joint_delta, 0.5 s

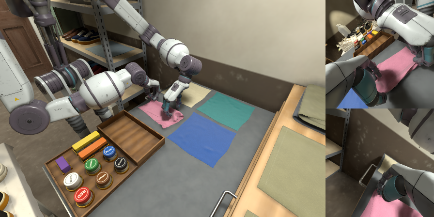R joints 22 12 -61 105 28 -66 -15, 344 228 34, -1 0 -100, 20 98 0, 0, tips 23 66 148, 30 81 153, 6 65 152. L joints 30 39 -39 96 74 -81 -78, 510 192 43, 4 9 -99, 31 94 10, 52, tips 21 -22 153, 30 -94 154, 6 -94 154. Torso joints 562. Base. Camera 804 -412 606, -39 66 -64, 87 50 -2

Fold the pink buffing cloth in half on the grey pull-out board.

Rt500505497i500494498m500499499 L496495496488495509490501t500500500i499500500m500500500 B500500500
